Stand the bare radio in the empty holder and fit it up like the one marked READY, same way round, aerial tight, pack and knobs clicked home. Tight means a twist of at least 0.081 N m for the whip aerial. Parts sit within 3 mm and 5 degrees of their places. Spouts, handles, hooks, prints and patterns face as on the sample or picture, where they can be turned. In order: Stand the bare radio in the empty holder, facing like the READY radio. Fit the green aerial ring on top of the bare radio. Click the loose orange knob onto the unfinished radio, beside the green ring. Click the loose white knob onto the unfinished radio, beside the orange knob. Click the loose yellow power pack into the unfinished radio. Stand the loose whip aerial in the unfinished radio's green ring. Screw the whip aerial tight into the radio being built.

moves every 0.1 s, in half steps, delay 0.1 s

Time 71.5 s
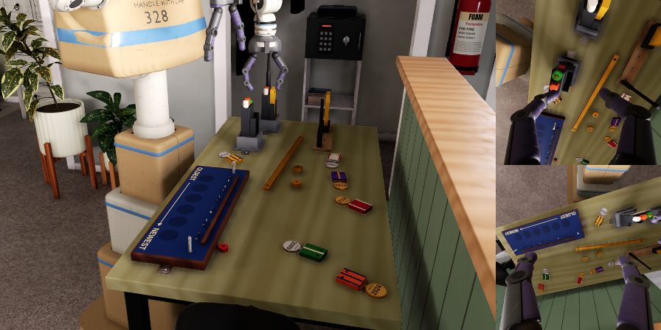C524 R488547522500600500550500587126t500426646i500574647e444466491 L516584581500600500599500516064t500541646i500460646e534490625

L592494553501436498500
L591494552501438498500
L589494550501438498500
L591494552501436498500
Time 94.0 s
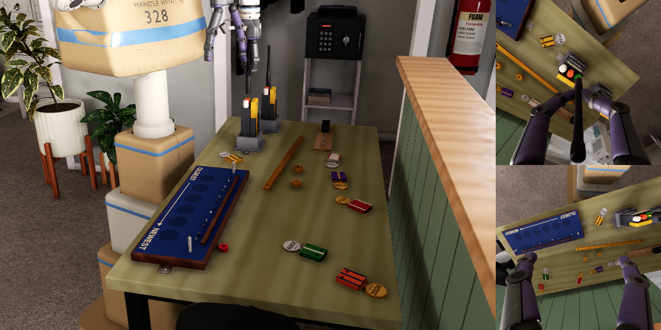C524 R488547522500600500550500587126t500426646i500574647e444466491 L502574584500600500456500590005t500511645i500490646e531483623

L501510498
L500512500
L499510502
L499510502
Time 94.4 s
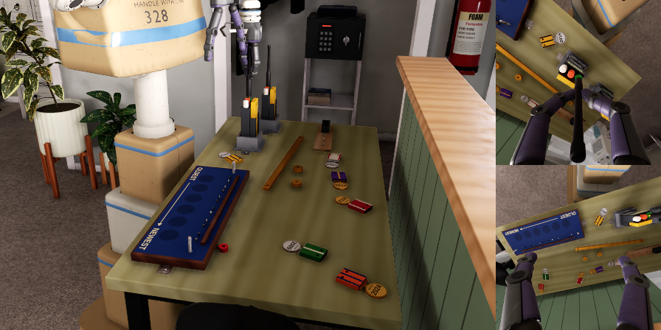C524 R488547522500600500550500587126t500426646i500574647e444466491 L502576583500600500456500590005t500511645i500490646e531485622

L497508501
L497504501
Lt500486494i500520491
Lt500485493i500522489
hold
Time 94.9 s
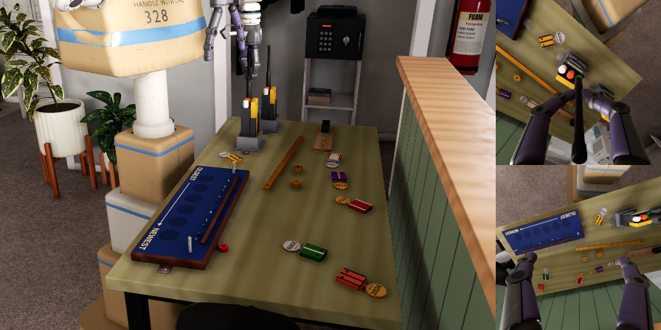C524 R488547522500600500550500587126t500426646i500574647e444466491 L502577583500600500456500590004t500511645i500490646e532486622

L497502501501508498500
L497502501501544498500
L497502501500584500500e497494498
L499502502500608500500
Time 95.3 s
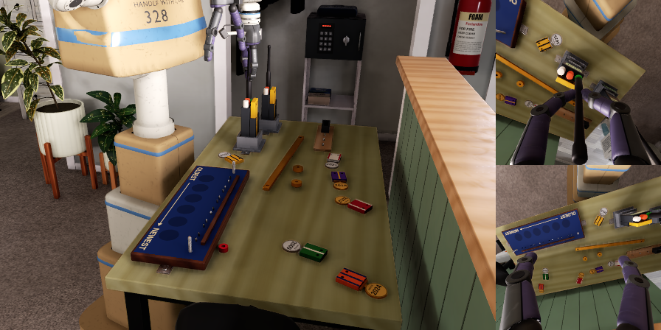C524 R488547522500600500550500587126t500426646i500574647e444466491 L502577583501600501475500597004t500511645i500491645e531486621

L499502502500612500500
L497502501500614500500
L499502502500612500500
L499502502500612500500e496494500
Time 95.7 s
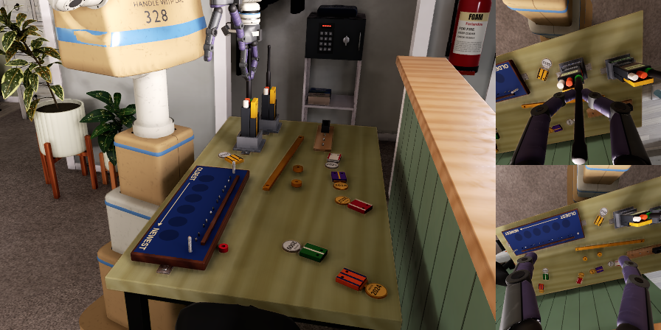C524 R488547522500600500550500587126t500426646i500574647e444466491 L502577583500600500551500586004t500511645i500491645e531484622

L499502502500612500500
L499502502501614498500
L499502502501612498500
L499502502500612500500
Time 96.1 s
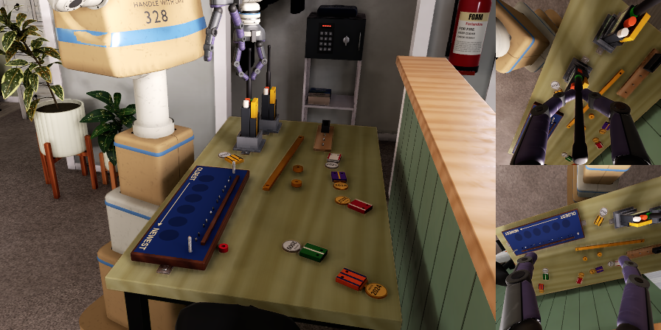C524 R488547522500600500550500587126t500426646i500574647e444466491 L502577583501600500597499524004t500511645i500490645e530483622

L499502502502612501500e497494498
L499502502500612500500
L499502502500614500500
L499502502500612500500
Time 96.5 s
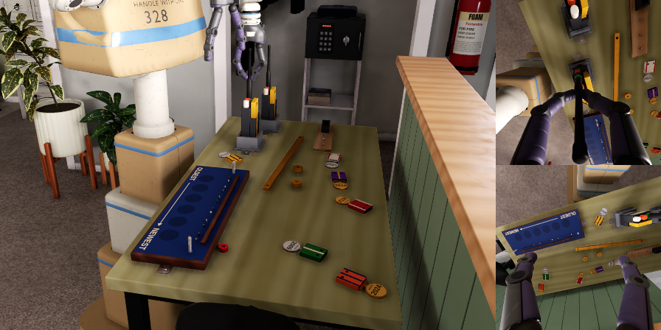C524 R488547522500600500550500587126t500426646i500574647e444466491 L502577583500600500585500448004t500511645i500490646e530482622

L499502502501614498500e496496495
L497502501500612500500
L497502501500612500500
L500502500500614500500e497496498
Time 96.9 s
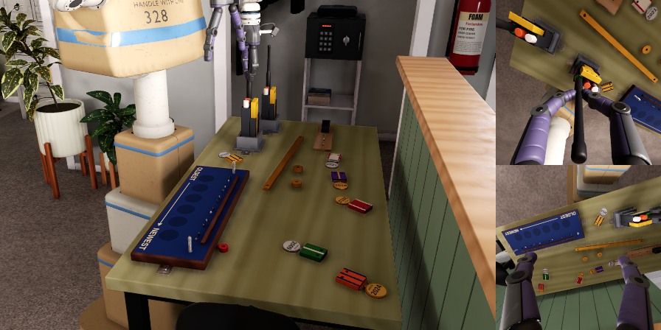C524 R488547522500600500550500587126t500426646i500574647e444466491 L502577583500600501522501403004t500511645i500490646e529481621

L500502500500612500500
L498502499500614500500
L498502499500614500500
L498502499500612500500e497494498
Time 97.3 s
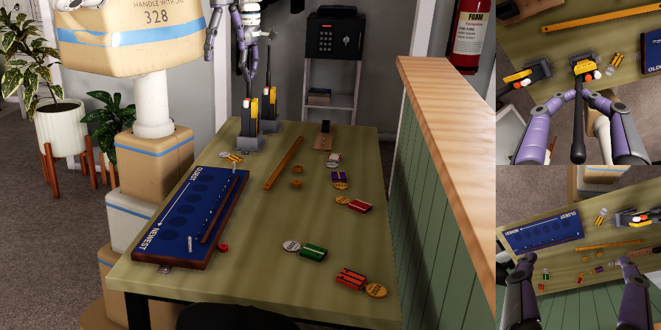C524 R488547522500600500550500587126t500426646i500574647e444467491 L502577583500600501446501416004t500511645i500490646e528479621

L497502501500614500500
L497502501500612500500
L498502499500614500500
L498502499500612500500e498496499
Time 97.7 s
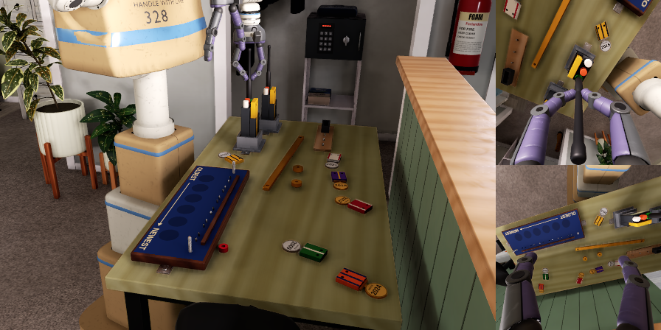C524 R488547522500600500550500587126t500426646i500574647e444467491 L502578583501600501402501480004t500511645i500490646e527478621

L497502501500612500500
L497502501500614500500
L497502501502604501500
L497502501502568501500e498498496
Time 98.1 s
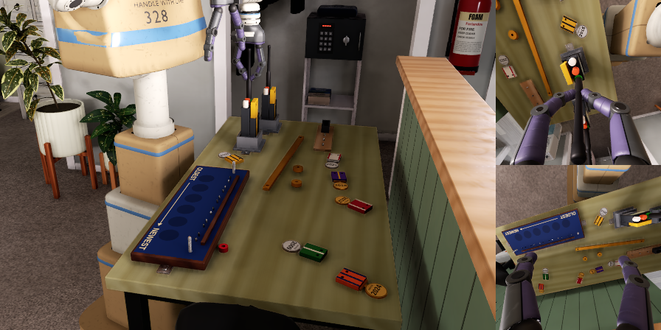C524 R488547522500600500550500587126t500426646i500574647e444467491 L502578583501600500417501555004t500511645i500490645e527477621

L497502501500528500500
hold
hold
Lt500488495i500517493
Lt500496499i500506498
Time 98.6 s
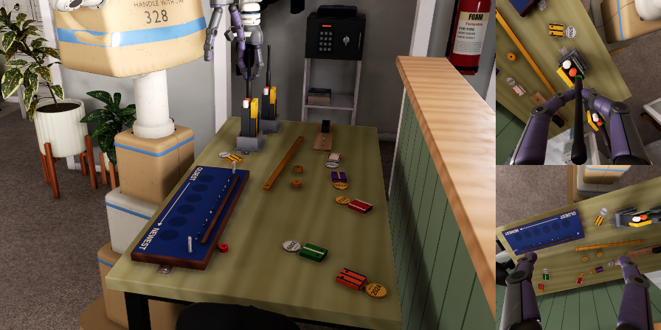C524 R488547522500600500550500587126t500426646i500574647e444466491 L502578583501600500430500571005t500512645i500490646e526476621

Lt500501500i500499500
Lt500503500i500497500
Lt500505500i500495500
Lt500507500i500492500
Lt500507500i500492500
Lt500503501i500495501
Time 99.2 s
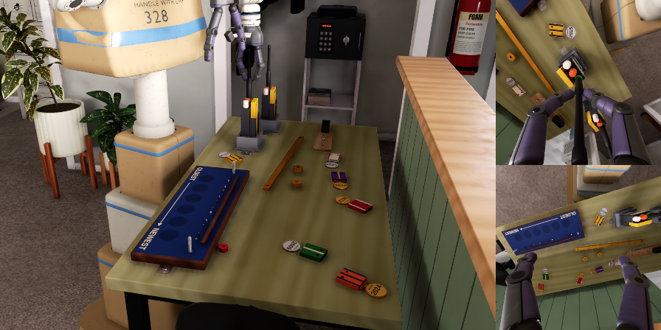C524 R488547522500600500550500587126t500426646i500574647e444466491 L502578583500600500430500571016t500517646i500485646e526477620

L499498502500496500500i500498501
L499498502500474500500t500499500
L499498502500444500500
L497496501500416500500
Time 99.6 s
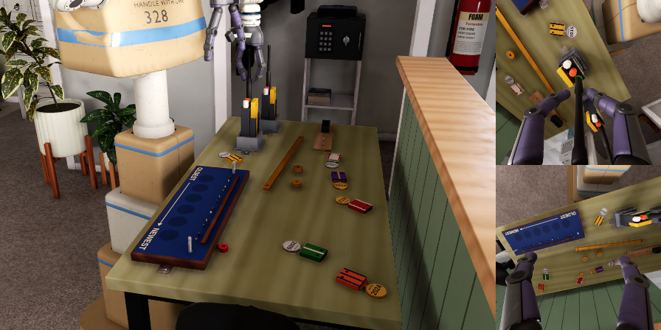C524 R488547522500600500550500587126t500426646i500574647e444466491 L503578583500600500425500566024t500520646i500480647e526477620

L497498501500396500500e503504499
L496498502498390499500
L497498501498388499500
L497498501500386500500
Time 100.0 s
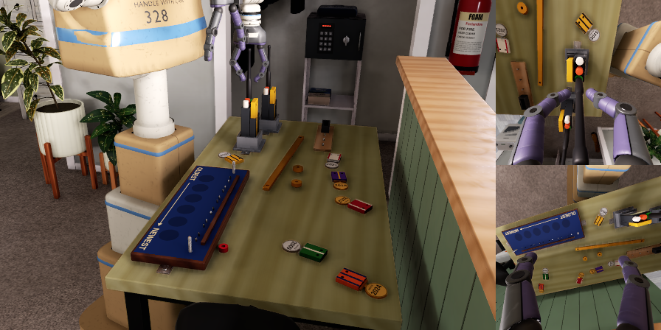C524 R488547522500600500550500587126t500426646i500574647e444466491 L503578583500600500400500504023t500520646i500480647e527478621

L497498501500386500500
L497498501500386500500e502504501
L499498502500388500500
L499496502500384500500
